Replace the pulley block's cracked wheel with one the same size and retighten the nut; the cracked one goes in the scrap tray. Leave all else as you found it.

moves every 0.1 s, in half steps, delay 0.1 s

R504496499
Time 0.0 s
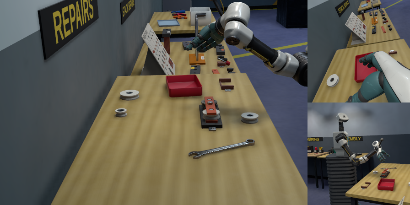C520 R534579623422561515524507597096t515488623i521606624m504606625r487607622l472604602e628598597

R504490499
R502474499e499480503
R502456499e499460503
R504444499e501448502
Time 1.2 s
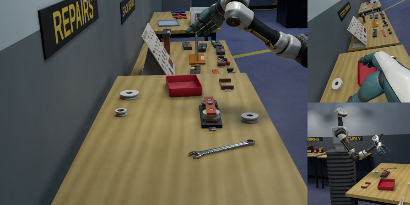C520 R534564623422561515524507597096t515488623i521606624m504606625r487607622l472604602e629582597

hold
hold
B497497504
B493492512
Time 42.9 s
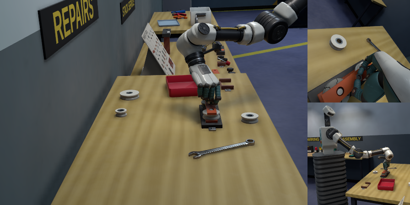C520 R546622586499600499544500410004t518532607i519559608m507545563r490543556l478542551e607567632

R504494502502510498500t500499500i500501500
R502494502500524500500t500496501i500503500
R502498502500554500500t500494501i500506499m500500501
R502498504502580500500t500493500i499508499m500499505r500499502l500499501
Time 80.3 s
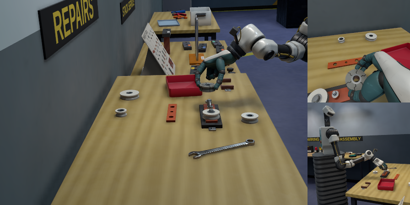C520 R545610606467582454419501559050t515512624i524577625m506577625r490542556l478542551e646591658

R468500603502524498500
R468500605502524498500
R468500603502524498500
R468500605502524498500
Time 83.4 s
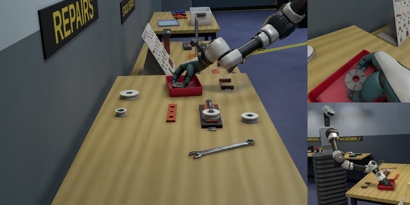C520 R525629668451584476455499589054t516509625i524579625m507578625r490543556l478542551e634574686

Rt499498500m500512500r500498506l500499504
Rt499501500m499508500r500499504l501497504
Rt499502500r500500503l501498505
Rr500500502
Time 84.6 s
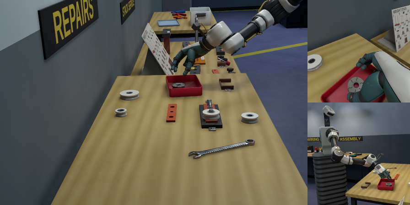C520 R527612665452584473450499587066t515506625i524587625m506588625r490540566l478539560e630560699

R541498430498462500500
R539502431498462500500
R539504431500462500500
R539502429500460500500
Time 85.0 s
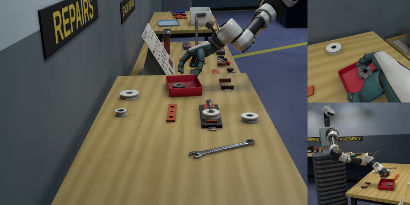C520 R535611651461584461429500571066t515506625i524587625m507587626r490540566l478539560e632555703

R539502431498462500500
R537502431498462500500
R539502429498462500500
R537502429498462500500
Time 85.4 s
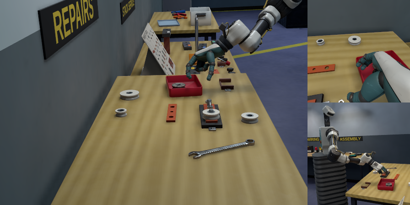C520 R543612636473583451413500549066t515506625i524587625m507587626r490540566l478539560e635558703

R539502429498462500500
R537502429498462500500
R537502429500462500500
R537502429500462500500
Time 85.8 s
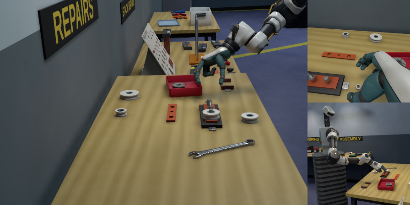C520 R552613622487583445403501524066t515506625i524587625m507587626r490540566l478539560e639566699

R539502427498460500500
R539502427498460500500
R537502427500462500500
R537502429500462500500
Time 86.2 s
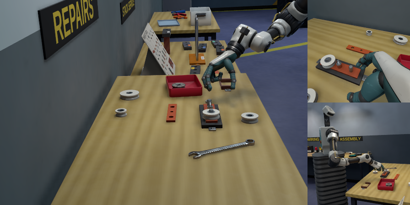C520 R560614608503582443400501496066t515506625i524587625m507587626r490540566l478539560e642574692

R537502431500462500500
R537502431498462500500
R534502437498466500500
R529502446500472502500
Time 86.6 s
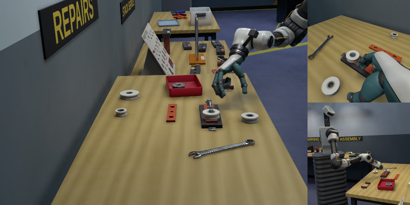C520 R568615593518582445405501470066t515506625i524587625m507587626r490540566l478539560e643582681

R522500462500480502500
R510498481500490500500
hold
hold
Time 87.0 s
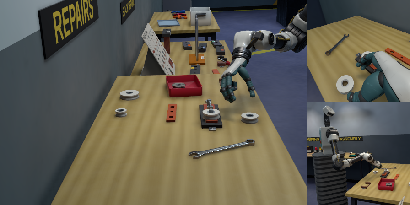C520 R573615585525582448410500456066t515506625i524587625m507587626r490540566l478539560e644586673

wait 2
R502498498
hold
R502500498
hold
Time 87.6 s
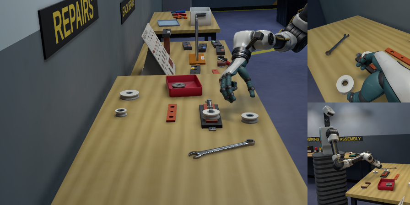C520 R572615586526582448410500456066t515506625i524587625m507587626r490540566l478539560e644586674

hold
hold
R509518487t500499500i500502500m500502500
R516538475502498500500
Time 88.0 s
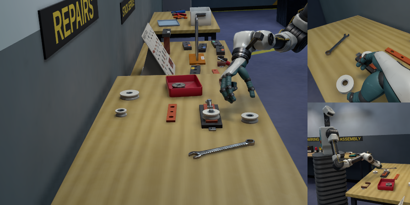C520 R573616585525582448410500456066t515506625i524587625m507587626r490540566l478539560e644586673

R519550466
R517548465
R515542471
R512532479
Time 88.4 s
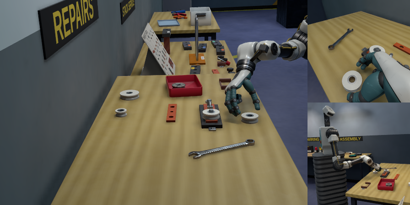C520 R576626579526582449411501455069t515505625i524589625m507589625r490540566l478539560e650591663

R507516487
R503504494
hold
hold
Rt500504500i500494500m499495500
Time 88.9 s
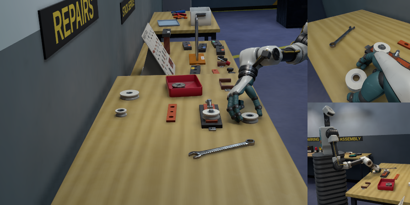C520 R577630577526582449411500455069t515505625i524589625m507589625r490540566l478539560e653593659

hold
hold
Rt500503500i500495500m499495500
Rt500503500i500495500m500495500
Ri500495500m500495500
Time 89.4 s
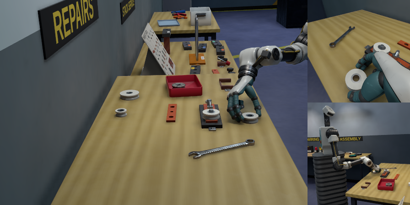C520 R577630577526582449411500455060t515509625i524583625m507585625r490540566l478539560e652593659

Rt500503500i500495500m500495500
Rt500504500i499500500m499495500
Rt500499500i500501500m499495500
Rm499495500
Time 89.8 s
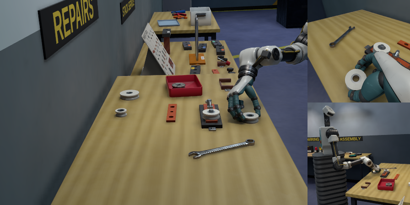C520 R577630577526582449411500455053t515512625i524579625m507580625r490540566l478539560e652593659

Rm500495500
Rt500503500i500498500m500499500
Rt500509499i499496500m500497499r500500498l501500498
Rt501514498i499494499m499495498r500500497
Ri499494499m499494498l501500497
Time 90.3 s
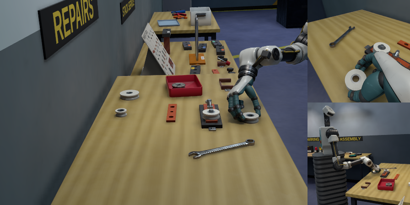C520 R577630577526582449411500455052t515511625i524578625m507578625r490540566l479539560e652593659

Rt501513498i500492499m499492498r500500497l501500497
Rt501513499r500500497
Rm500492499l500500498
Rr500500497l500500498
hold
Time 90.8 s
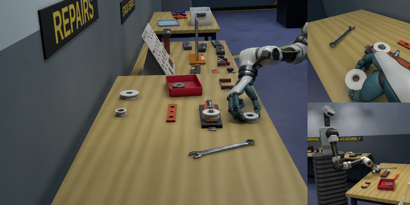C520 R577630577526582449411500455050t515513624i524577625m507577625r490540560l479539555e653593659

Rr500501497l500501498
hold
R502492498
R502482498m499493499r499501498l500501498
R500468498
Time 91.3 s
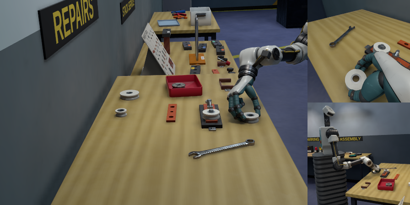C520 R577629577526582449411501455050t515512624i524577625m507577625r490541558l479540553e653593659

R500456498
R500448498
R502444498r500502499l500501500
R502446498
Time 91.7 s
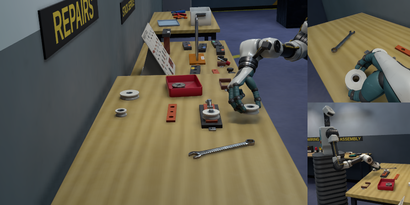C520 R577621577526582449410501455050t515512624i524577625m506577625r490542556l478541551e651592661

R500448498
R500458498
hold
hold
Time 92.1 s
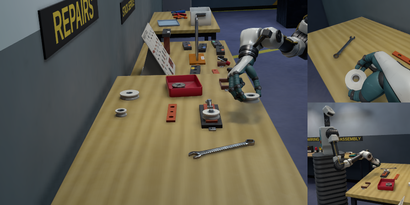C520 R577612577526582449410500455050t515512624i524577625m506577625r490543556l478542551e648591662

hold
R491496507500510502500
R482494516500522500500
R474494524500532500500
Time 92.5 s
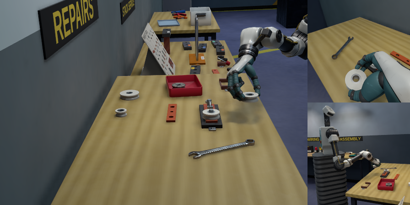C520 R576611578523582448409500459050t515512624i524577625m506577625r490543556l478542551e648591663

R469494527500536500500
R467494529502538500500
R467494529502538500500
R467494527502538500500
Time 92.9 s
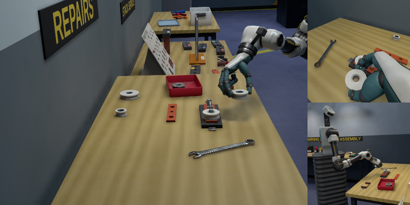C520 R568611585508582444401501487050t515512624i524577625m506577625r490543556l478542551e650591663

R467494527502540500500
R467494527502538500500
R465494527502538500500
R465494527502538502500
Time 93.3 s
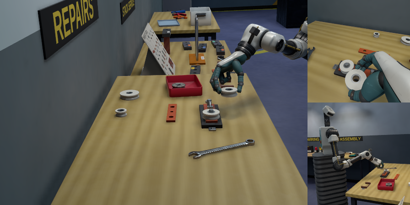C520 R561610590495583444401501511050t515512624i524577625m506577625r490543556l478542551e651592661

R467494527500538502500
R468494525500538500500
R466494525502538500500
R468502523502536500500
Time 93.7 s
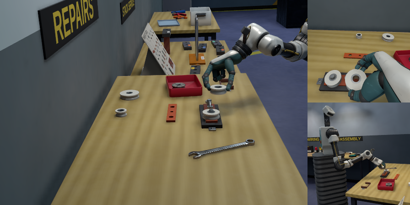C520 R552609597478583449409500540050t515512624i524577625m506577625r490543556l478542551e649593656

R474514522502532500500
R483526514502522500500
R491532507500512500500
R498522502
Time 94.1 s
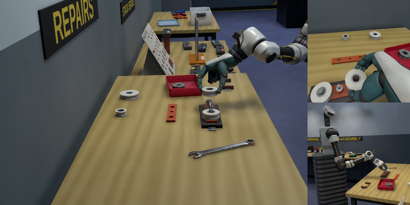C520 R547614600470583454416500555050t515512624i524577625m506577625r490543556l478542551e649593652

hold
hold
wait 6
R502502498
R502506498
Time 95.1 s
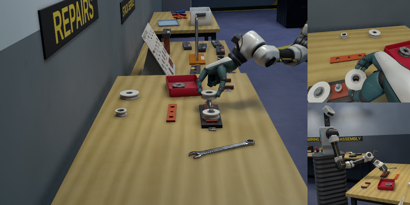C520 R547616600470583453417500555050t515512624i524577625m506577625r490543556l478542551e649593652

R502508498
R502508498
R502508500
R502508500
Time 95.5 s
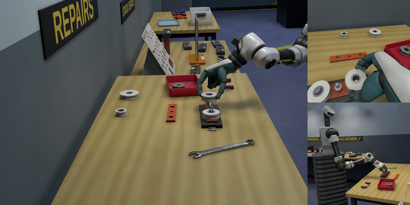C520 R547618600470583453417500555050t515512624i524577625m506577625r490543556l478542551e650593651

R502508500
R502508498
R502508498
R502508498
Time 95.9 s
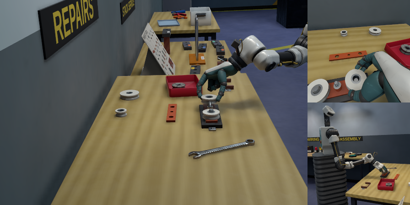C520 R547620600470583453417500555050t515512624i524577625m506577625r490543556l478542551e650594652

R502506498
R502506498
R502508498
R502510500
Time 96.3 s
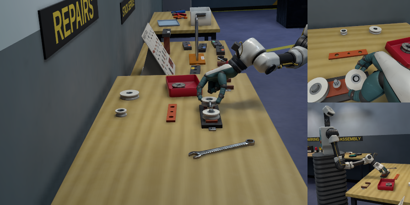C520 R547622600470583453417500555050t515512624i524577625m506577625r490543556l478542551e651594651

R500508500
R500508498
R500506498
R502506498
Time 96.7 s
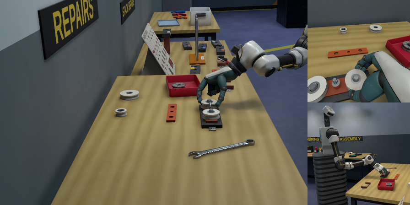C520 R547624600469583453417500555050t515512624i524577625m506577625r490543556l478542551e651594651

R502496500
Rt499514499i498494500m501494499
hold
hold
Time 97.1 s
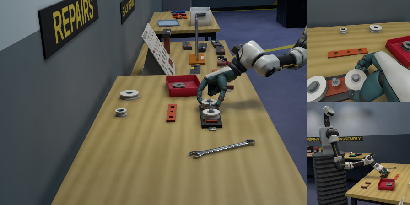C520 R547624600470583453417500555050t515512624i524577625m506577625r490543556l478542551e651594651

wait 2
Rt500507499i500497499m500496499
Rt501500500i500499500m500499500
Rt500498500i500502500m500502500
Rt500496500i500505500m500505500
Rt500493500i500510500m500510500r500499502l500499501
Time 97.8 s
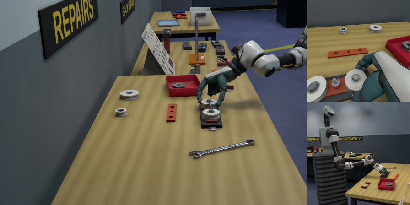C520 R547624600470583453417500555052t515511625i523578626m507578626r490543556l478542551e651594651

Rr500496503l501498505
Rt500498500i500505500m499505500r500499505l500499503
Rr500499503l501498505
Rr500500506l501499504
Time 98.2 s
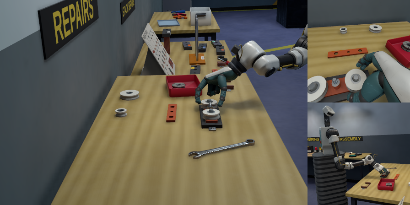C520 R547624600470583453417500555068t514505625i523588626m507587626r490540559l478540554e651594651

Rr500499505
R502488498r500500504
R502470498t501500500r500500502l500500501
R496448498504498500500l500500501
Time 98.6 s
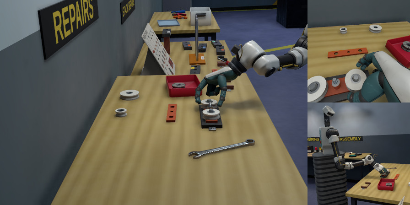C520 R547624600470583453417500555066t514506624i523587626m506587626r490540565l479539558e651594651

R488432497506496499500r500500501
R476436498513490495500
R462454496519484494500
R450472497523480492500
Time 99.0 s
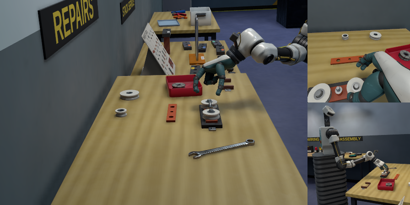C520 R545613600472585456415499552066t515506625i523587626m506587626r490540566l479539559e646592651

R448482497525478490500
R450486497525478492500
R456490498523480494500
R470492499516486496500
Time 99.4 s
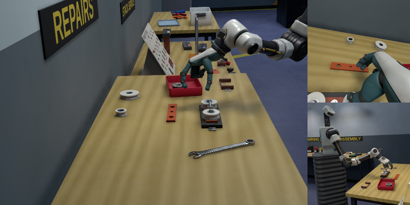C520 R535609600483593468408497539066t515506625i523587626m506587626r490540566l479539559e633588646

R486494499
R500496500502498500500
hold
hold
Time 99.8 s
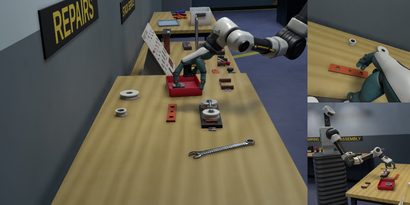C520 R530609601487596474405496532066t515506625i523587626m506587626r490540566l479539559e628585644

R502496498
Rt500498500i500503500m500495498
Rt500493500i497509500m499478490
Rt500486499i494514499m499463472
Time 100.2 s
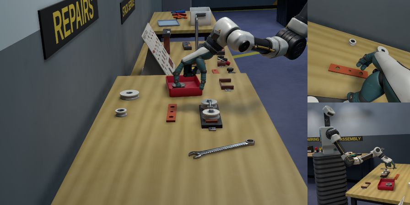C520 R530609601487596474405496532066t515505625i523589626m506584624r490540566l479539559e628585644

Rt500484498i494514498m500463460
Ri495510498m502478461
Ri497505499m502492476
Rm500499490
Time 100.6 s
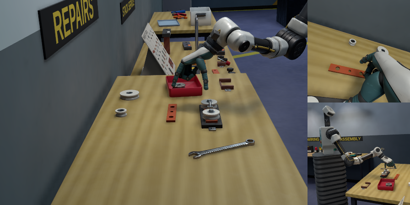C520 R530609601487596474405496532071t515489623i516606624m506544578r490540566l479539559e628585643

Rt500499500m500500496
R500500500502498498500t500510502i500494502
R486512499508492497500t500517500i499484501
R468526499515486495500t500517497i500484500
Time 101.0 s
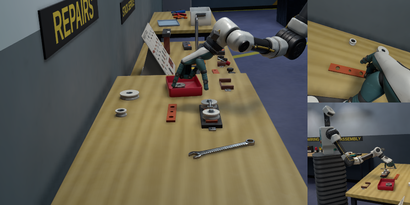C520 R530609601488596475405497531066t515492624i515603625m506544574r490540566l479539559e628585643

R460536498519484494500t500512492i500488496
R458538498521482494500t501512484i501489484
R460536496521482494500t501511486i501489484
R460536498521482494500t500505491i501490487
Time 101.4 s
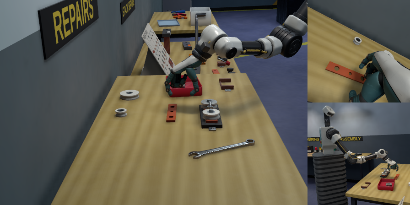C520 R522618601495599487402498519035t516512613i516582616m506544574r490540566l479539559e622581637

R462534498520484496500t500504496i500497495
R468530499518484496500t499500500i499501500
R482516498t500505499i500498499m500500499r500500499l500500499
R496504500504496500500t500501500i500498500m500499500r500499500l501500500
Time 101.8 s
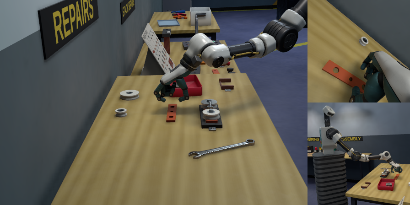C520 R514625601500600500400500507028t516517607i516577608m506544574r490540566l479539559e615574628

Rt501504499i501495499m500500499r500500499l500500499
R504494500t500499500i500500501m500500501r500500501l500500501
Ri500501500
R502508498500502500500t500499500
